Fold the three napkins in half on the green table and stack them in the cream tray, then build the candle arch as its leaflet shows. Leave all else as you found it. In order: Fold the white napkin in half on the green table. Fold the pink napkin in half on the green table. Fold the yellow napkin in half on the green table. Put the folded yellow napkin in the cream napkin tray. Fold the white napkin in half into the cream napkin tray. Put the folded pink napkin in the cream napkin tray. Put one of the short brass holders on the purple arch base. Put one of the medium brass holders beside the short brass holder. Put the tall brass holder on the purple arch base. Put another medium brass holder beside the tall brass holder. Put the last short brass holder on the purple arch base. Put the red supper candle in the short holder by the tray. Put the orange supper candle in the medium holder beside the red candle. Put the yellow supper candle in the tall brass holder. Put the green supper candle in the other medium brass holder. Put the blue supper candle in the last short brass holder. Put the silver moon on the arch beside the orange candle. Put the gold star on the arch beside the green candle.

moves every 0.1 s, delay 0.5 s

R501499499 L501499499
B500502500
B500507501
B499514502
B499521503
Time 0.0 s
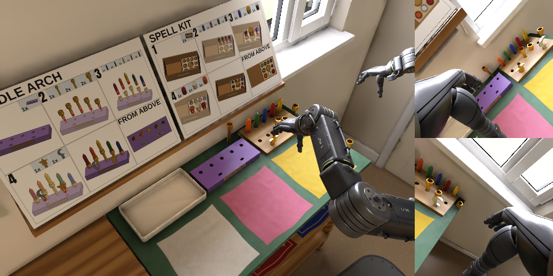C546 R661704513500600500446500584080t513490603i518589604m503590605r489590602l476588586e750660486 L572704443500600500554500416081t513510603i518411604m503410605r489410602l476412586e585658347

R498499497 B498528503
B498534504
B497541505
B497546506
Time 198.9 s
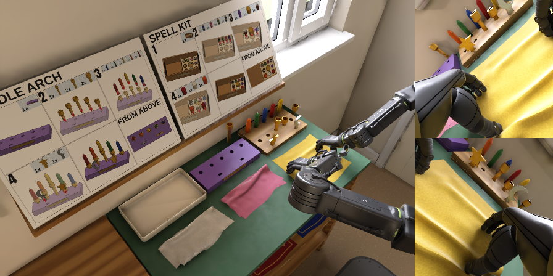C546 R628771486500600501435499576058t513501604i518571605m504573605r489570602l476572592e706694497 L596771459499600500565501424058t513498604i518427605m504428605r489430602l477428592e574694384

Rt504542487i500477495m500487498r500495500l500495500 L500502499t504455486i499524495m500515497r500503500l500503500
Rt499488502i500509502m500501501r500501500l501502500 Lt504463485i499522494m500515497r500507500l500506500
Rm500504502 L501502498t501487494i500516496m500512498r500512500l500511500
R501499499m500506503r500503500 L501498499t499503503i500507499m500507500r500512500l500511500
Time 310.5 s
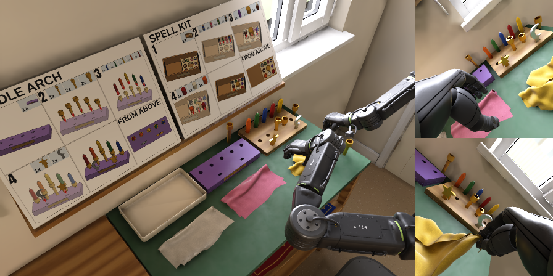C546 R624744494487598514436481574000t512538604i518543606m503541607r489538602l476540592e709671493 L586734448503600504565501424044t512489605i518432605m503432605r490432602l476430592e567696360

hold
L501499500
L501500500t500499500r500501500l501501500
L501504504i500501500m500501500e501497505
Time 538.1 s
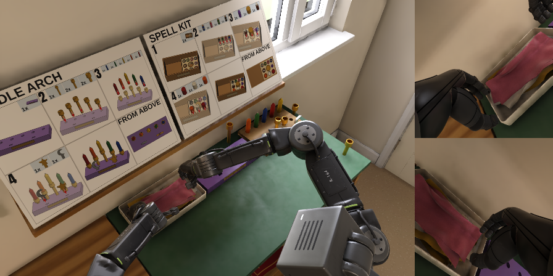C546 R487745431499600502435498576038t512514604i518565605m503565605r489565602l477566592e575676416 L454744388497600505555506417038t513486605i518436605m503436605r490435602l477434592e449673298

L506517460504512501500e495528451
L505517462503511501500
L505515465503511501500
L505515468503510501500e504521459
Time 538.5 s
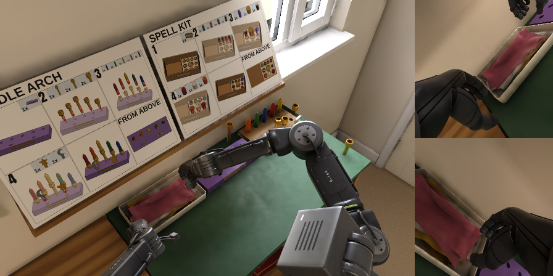C546 R487745431499600502435498576038t512514604i518565605m503565605r489565602l477566592e575676416 L456747375496600509545510411038t513486605i518436605m503436605r490435602l477433592e446677286

L504511474502508501500e505520467
L503507484e503511480
Le501504492
hold
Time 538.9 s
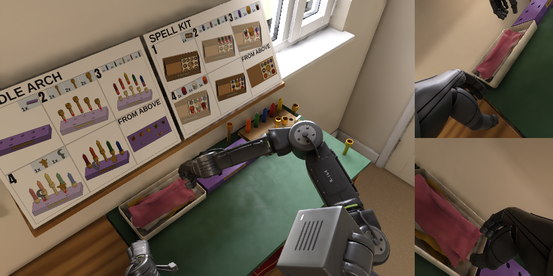C546 R487745431499600502435498576038t512514604i518565605m503565605r489565602l477566592e575676416 L457753362495599514532514406038t513486605i518436605m503436605r490435602l477433592e443686269

hold
hold
hold
hold
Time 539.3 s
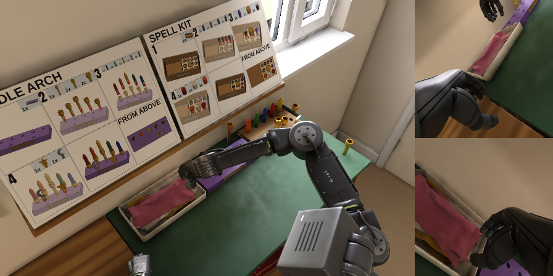C546 R487745431499600502435498576038t512514604i518565605m503565605r489565602l477566592e575676416 L458756354496599517523517404038t513486605i518436605m503436605r490435602l477433592e445692257

B500497500
B500489500
B501476500
B501463500
B501452499
B501444499
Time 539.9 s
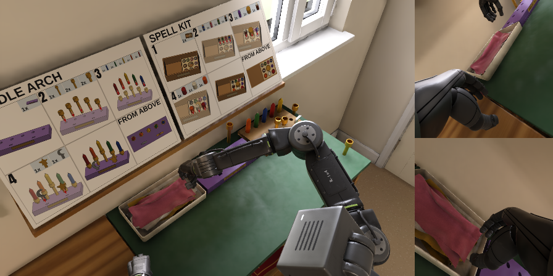C546 R487745431499600502435498576038t512514604i518565605m503565605r489565602l477566592e575676416 L458757354496599516523517404038t513486605i518436605m503436605r490435602l477433592e445692257

B502438499
B502434500
B502434500
B501436499
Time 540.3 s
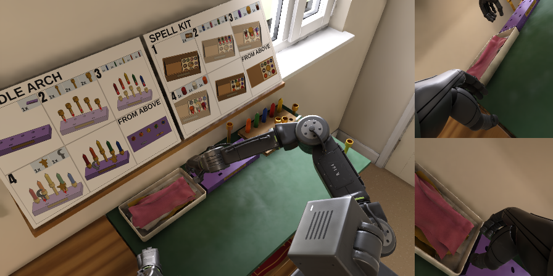C546 R495745439499600502435498576038t512514604i518565605m503565605r489565602l477566592e582676422 L467757362496599516523517404038t513486605i518436605m503436605r490435602l477433592e451692263

B501441499
B501448500
B501457500
B501468499
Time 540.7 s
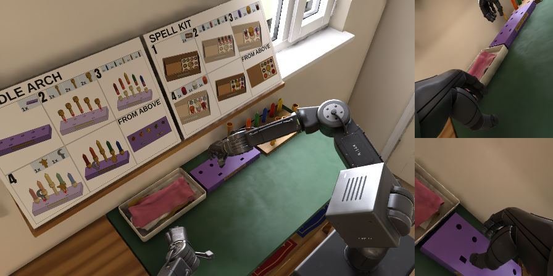C546 R518745459499600502435498576038t512514604i518565605m503565605r489565602l477566592e606676443 L489757382496599516523517404038t513486605i518436605m503436605r490435602l477433592e475692285

B501482499
hold
hold
hold
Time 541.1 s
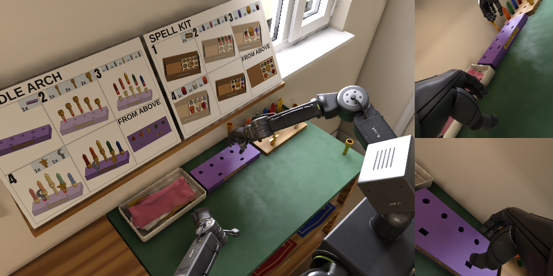C546 R533745473499600501436498576038t512514604i518565605m503565605r489565602l477566592e619676455 L504756396496599516523517404038t513486605i518436605m503436605r490435602l477433592e488692297

hold
hold
hold
hold
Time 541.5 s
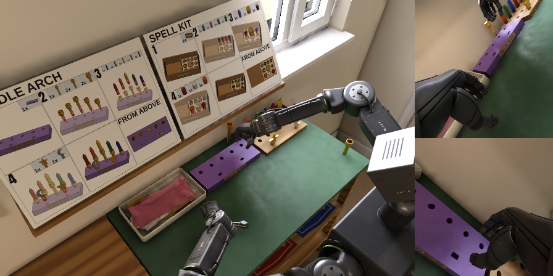C546 R538745478499600501436498577038t512514604i518565605m503565605r489565602l477566592e626676461 L509757401496599516523517404038t513486605i518436605m503436605r490435602l477433592e495692303

hold
Ri500501501
Rt500496501i500506501m500503500r500497499
Rt500487501i501514501m501510501r501483491l502491498
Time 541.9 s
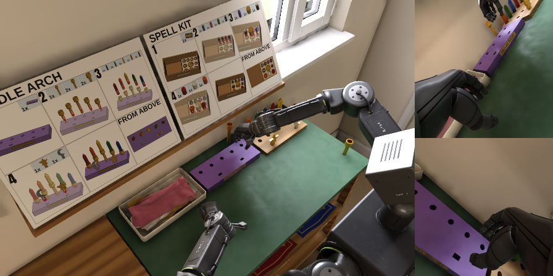C546 R538745478499600502436498577038t512514604i518565605m503565605r489565602l477566592e626676461 L509757401496599516523517404038t513486605i518436605m503436605r490435602l477433592e495692303

Rt501480500i502517500m502518501r502471475l505473488
Rt501481498i502515499m502520500r502474461l506467469
Ri501511498m501515499r502487467l503478465
Rt500494499r501497483l500495474
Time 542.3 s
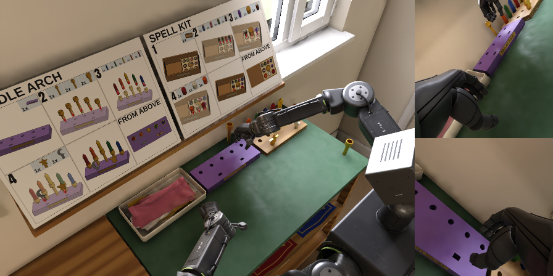C546 R538745477499600502436498577039t512514604i518566606m503565605r489565602l477566592e626676461 L509757401496599516523517404038t513486605i518436605m503436605r490435602l477433592e495692303

Rl500501487
Rr500500496l501500496
R504499502500501500500t500504501i500496501m500495500r500501496l501500498
R511499509500502500500t500510503i500495502l500500498
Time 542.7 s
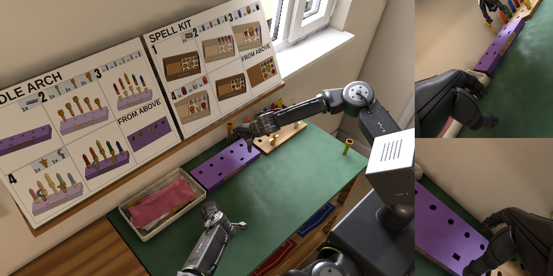C546 R538745477499600502436498577080t513492604i520587605m505587606r491533564l482532563e626676461 L509757401496599516523517404038t513486605i518436605m503436605r490435602l477433592e495692303

R519499516500504500500t500502501i500498501m500499500l500501499
R525499521500505500500t500502500i500498500m500497500
R528499523499506500500t500510502i500495501m500494500r500500499l500500499
R529498524499506500500t500499500i500502500m500499500r499500500l500499500e522500505
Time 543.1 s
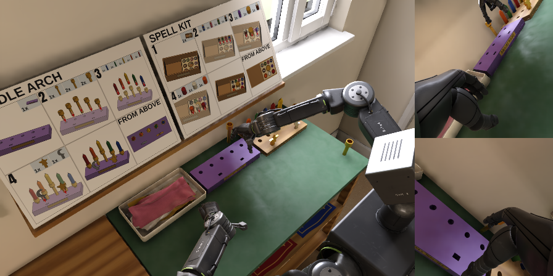C546 R538745477499600502436498577080t513489603i520589604m505590605r492533557l482532551e626676461 L509757401496599516523517404038t513486605i518436605m503436605r490435602l477433592e495692303

R530498525499506500500t500501500i501502499m500497500l500499500e521499504
R531498526500507500500m500497500l500500501
R533499528500507500500t500501499i500496499m500496500
R534498529500507500500t500502499i500496498m500495500r501500500
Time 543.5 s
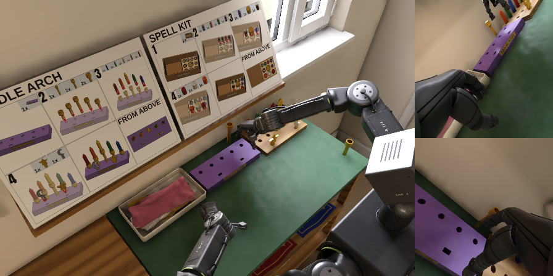C546 R544745483499600502439498579077t513494605i519583606m505585605r492534555l482533550e630676463 L509757401496599516523517404038t513486605i518436605m503436605r490435602l477433592e495692303

R535498531499508499500t500502499i500496498m500495499
R535499532499509499500t500504500i500500499m500495500e523511504
R535499533500511500500t500505500i500496500m501495500
R535500532500511500500t500506500
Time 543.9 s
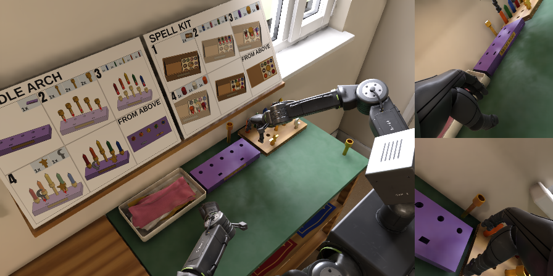C546 R555744492499600501446499584069t513498605i520580607m505580605r491534555l482533550e640677465 L509757401496599516523517404038t513486605i518436605m503436605r490435602l477433592e495692303

R534500532500512500500t500505500i500495500m500496500
R533499532500512500500t500505500i500496500
R531499531500511500500t500509500i500495500m500495499l500500499
R530500529501511500500t500501500i500499500m500499500e508502500
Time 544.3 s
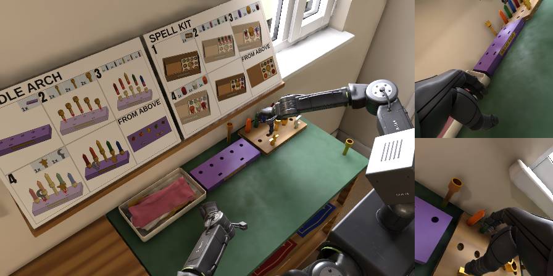C546 R565744502500600500453500588061t513501604i520576605m505574605r492534555l482533550e646678465 L509757401496599516523517404038t513486605i518436605m503436605r490435602l477433592e495692303

R528502527501510500500t500501500i500499500m500499500
R526504526501508500500t500509499i500494500m500495500r500500498l500500499
R524506525500507500500t500501500i500499500m500499500r499500500l500500501
R523508523500506499500t500505500i500497500m500497500l501500500
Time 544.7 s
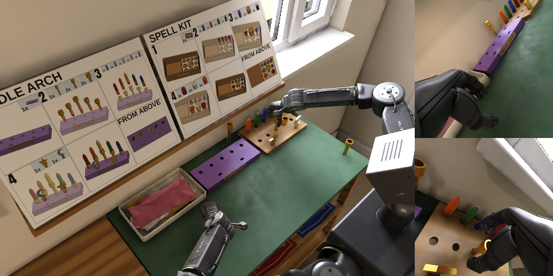C546 R577744514499600499467500594047t513509605i520569605m505569605r492534555l482533550e655681466 L509757401496599516523517404038t513486605i518436605m503436605r490435602l477433592e495692303

R520508519500505499500t500497500i500501500m500501500r500500501l500500501
R513505512
R507502506501502500500
R502500501i500501500
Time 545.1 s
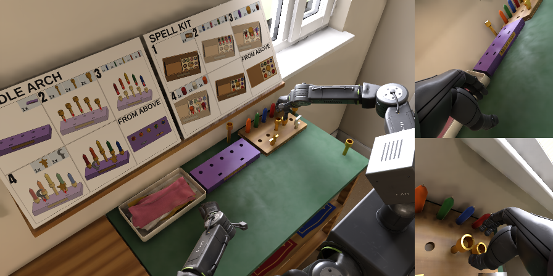C546 R585745522499600500476500597038t513514604i520566605m505566605r492534554l482533549e657682466 L509757401496599516523517404038t513486605i518436605m503436605r490435602l477433592e495692303

hold
hold
hold
R501501499
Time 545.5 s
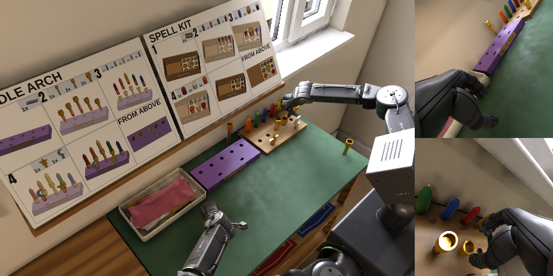C546 R591748529500600500481500598041t513512604i520566605m505566605r492534555l482533550e658684466 L509757401496599516523517404038t513486605i518436605m503436605r490435602l477433592e495692303

R501503499
R500505499
R500506499
R500507499
R501507499
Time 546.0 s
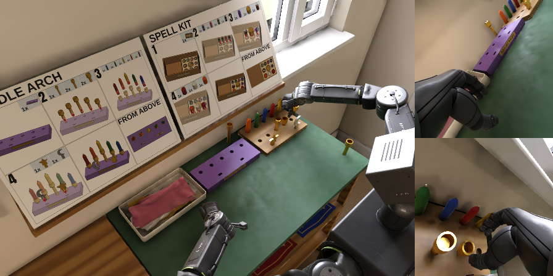C546 R591748529500600500482500598041t513512604i520567605m505566605r492534555l482533550e658685466 L509757401496599516523517404038t513486605i518436605m503436605r490435602l477433592e495692303

R501507499
R501506499
R500506499
R500507499
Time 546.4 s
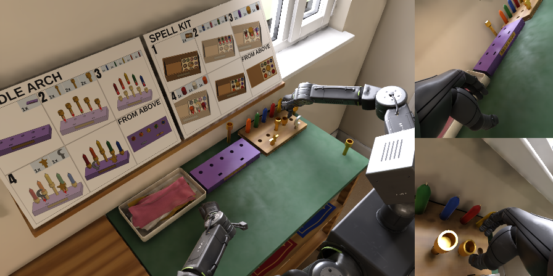C546 R591750529500600500482500598041t513512604i520567605m505566605r492534555l482533550e658686466 L509757401496599516523517404038t513486605i518436605m503436605r490435602l477433592e495692303

R500507499e494501501
R500507499
R500506499
R500506499
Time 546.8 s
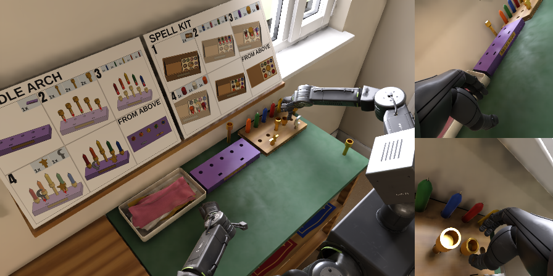C546 R591752529500600500482500598041t513512604i520567605m505566605r492534555l482533550e657686466 L509757401496599516523517404038t513486605i518436605m503436605r490435602l477433592e495692303

R501506499
R501507499
R501507499
R500507499e499510501
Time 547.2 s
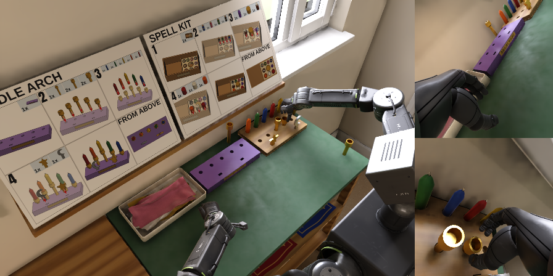C546 R591755529500600500482500598041t513512604i520567605m505566605r492534555l482533550e656687467 L509757401496599516523517404038t513486605i518436605m503436605r490435602l477433592e495692303

R500507500
R501506500
hold
hold
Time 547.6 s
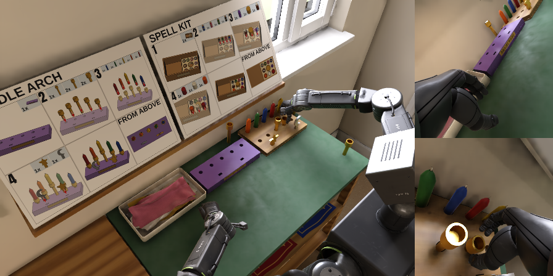C546 R591757529500600500482500598041t513512604i520567605m505566605r492534555l482533550e656688467 L509757401496599516523517404038t513486605i518436605m503436605r490435602l477433592e495692303

hold
Rt500501500i500499500m500499500
Rt500505500i500495500m500495500
hold
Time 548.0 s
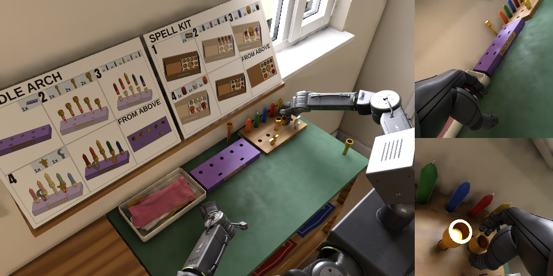C546 R590760529500600500482500598042t513512604i520567605m505566605r492534555l482533550e656691467 L509757401496599516523517404038t513486605i518436605m503436605r490435602l477433592e495692303

Rt500505500i500495500m500495500
Rt500504500i500495500m500496500
Rt500503500i500495500m500496500
Rt500503500i500495500m500496500
Rt500504500i500495500m500496500
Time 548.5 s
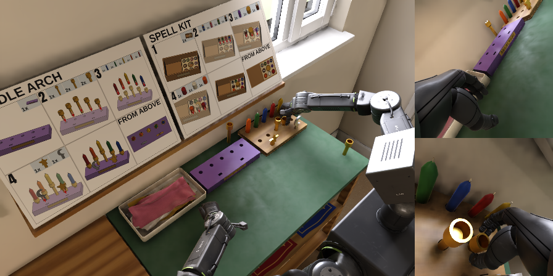C546 R591760529500600500482500598036t513515604i520564605m505563605r492534555l482533550e656691467 L509757401496599516523517404038t513486605i518436605m503436605r490435602l477433592e495692303

Rt500501500i500494500m500495500
Rt500502500i500498500m500499500
Rt501517495i499492497m500494497r500500499l501500498
Rt503531488i498487494m499488494r500500497
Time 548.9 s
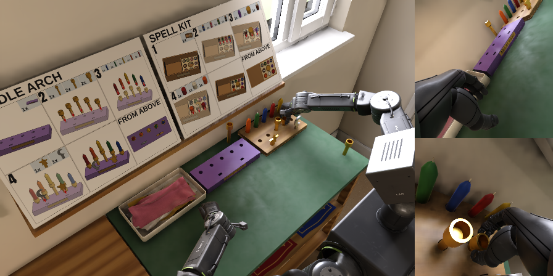C546 R591760529500600500482500598026t513519604i520558605m505558605r492534555l482533550e656691467 L509757401496599516523517404038t513486605i518436605m503436605r490435602l477433592e495692303

Rt504536484i497483493m499485493
R500499499t504534485m499484493r500500498l501500498
Ri498482493m500483492r500500498
Rr500500498l500500498
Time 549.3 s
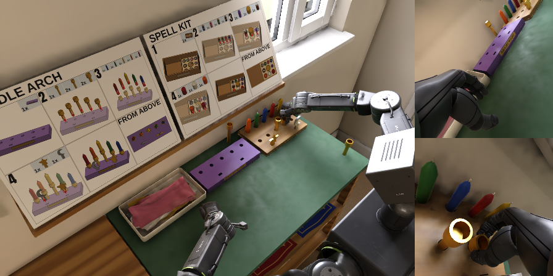C546 R591760529500600500482500598024t513519605i520555606m505556605r492534555l482533550e656691467 L509757401496599516523517404038t513486605i518436605m503436605r490435602l477433592e495692303

Rr500500498l500500498
hold
Rt505534484r500500498l500501498
R501498499
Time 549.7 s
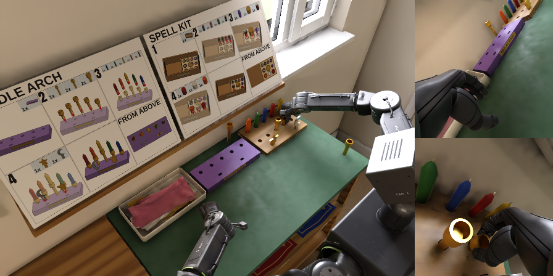C546 R590760529500600500482500598020t513522604i519555605m504555605r492534552l483533548e656691467 L509757401496599516523517404038t513486605i518436605m503436605r490435602l477433592e495692303

R501494499
R501490499t506534484r500501498l500501499
R500487499
R500486499
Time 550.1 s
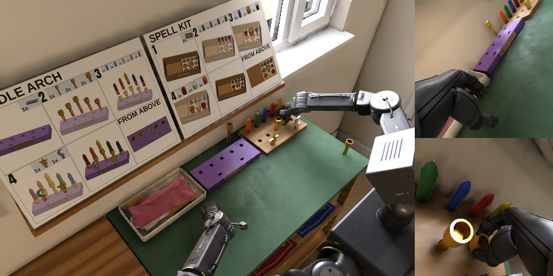C546 R590760529500600500482500598020t512522604i522553605m507555605r492534550l482533545e656691467 L509757401496599516523517404038t513486605i518436605m503436605r490435602l477433592e495692303

R501486499499500500500
R501485497499499500500t506534484r499501499l500501499
R501482491500498500500
R501480484500497500500
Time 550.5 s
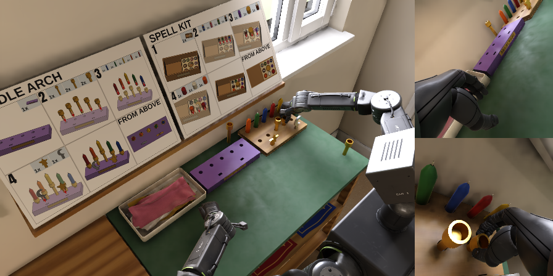C546 R590758529500600500482500598019t512522604i522553605m507555605r492534548l482534544e656690467 L509757401496599516523517404038t513486605i518436605m503436605r490435602l477433592e495692303

R500480478500496500500
R497482475500495500500
R494486473500493500500
R490490472500491500500
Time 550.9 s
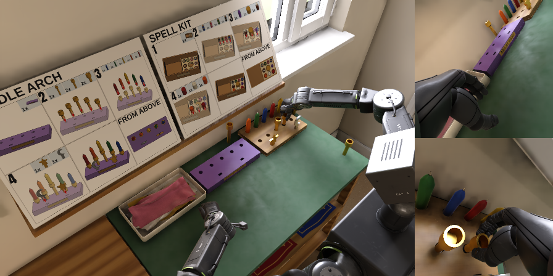C546 R590754528500600499481501598020t513522604i522553605m507555605r492535547l482535543e657689467 L509757401496599516523517404038t513486605i518436605m503436605r490435602l477433592e495692303

R486493472499490500500
R480496473499491500500e494494500
R475497475499492500500t502529488i496487496m498485494r500501500
R470498477500492500500t501524491i496490497m498487495
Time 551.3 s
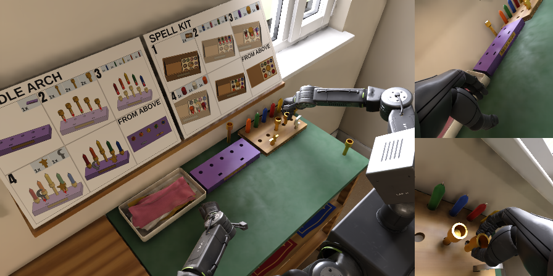C546 R590748522500600500476500597019t514522604i522553605m507555605r491535547l482535543e662686466 L509757401496599516523517404038t513486605i518436605m503436605r490435602l477433592e495692303

R467499479500492500500
R466499479500492500500
R465499478500492501500
R464499477500492501500e472497501
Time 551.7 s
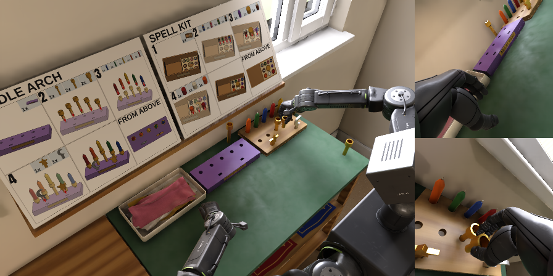C546 R585746513500600500466500594018t516523604i522552605m506555605r491535547l482535543e663685465 L509757401496599516523517404038t513486605i518436605m503436605r490435602l477433592e495692303

R463500476500492501500t500523492i499488496e470496500
R462500476500493500500
R462501476500493500500
R462501476500493500500t499524491m501488495
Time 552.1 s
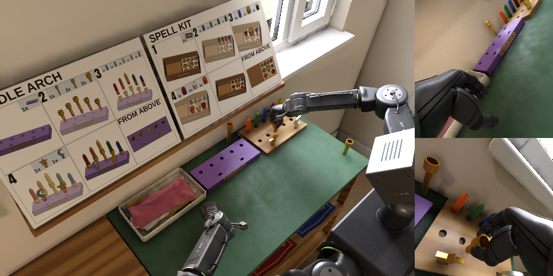C546 R572745505500600500457500590018t516523604i519553605m504555605r491536547l482535543e655683466 L509757401496599516523517404038t513486605i518436605m503436605r490435602l477433592e495692303

R461501475500492500500
R461500475500492501500e465501495
R461501474500492501500e465502494
R461500475500493501500e465501492
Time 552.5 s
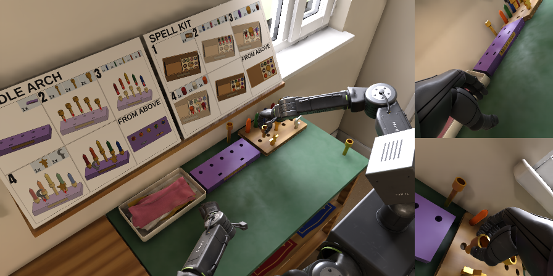C546 R559746497500600500449500586018t516523604i520553605m504555605r491536547l482535543e645682466 L509757401496599516523517404038t513486605i518436605m503436605r490435602l477433592e495692303

R461500475500493500500e465504491
R462500475500493500500t499524491i498489496m500487494e465505490
R463500476500493501500m500486494e466505489
R464500477500493501500t500528489i497487495m500484493e467503487
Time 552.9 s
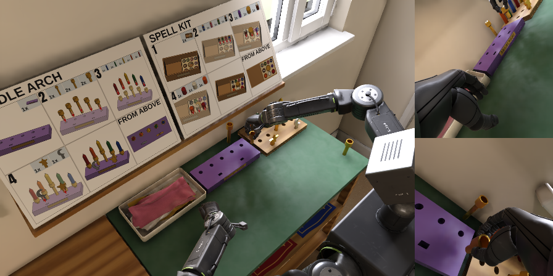C546 R546746489500600500442500581019t514523604i520553605m505556605r491536547l482535543e633683465 L509757401496599516523517404038t513486605i518436605m503436605r490435602l477433592e495692303

R465500477500493501500t502529488i497486495m500483492e469506487
R466501477500493501500t503531486i497485494m499482491e469507486
R468502478500494501500t504533485
R469503478500495501500i498485494m498481491
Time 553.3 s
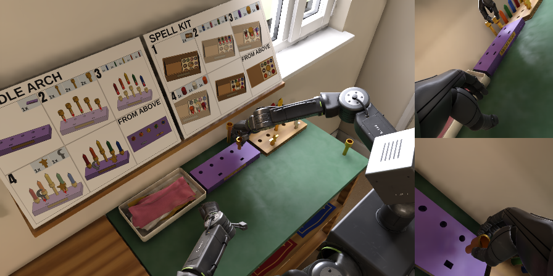C546 R533747481501600499435501576019t513523604i520553605m505556605r491536547l482535543e622684462 L509757401496599516523517404038t513486605i518436605m503436605r490435602l477433592e495692303

R471503479501496500500
R472503478501496500500
R473503479501496501500
R474503480500496501500
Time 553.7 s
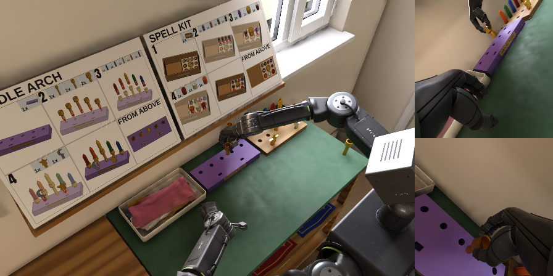C546 R521747474500600499430501571018t512523604i519552605m505556605r491536547l482535543e612685457 L509757401496599516523517404038t513486605i518436605m503436605r490435602l477433592e495692303

R475504481500497501500
R475503481500497501500
R475503481500497501500
R478503482500497500500
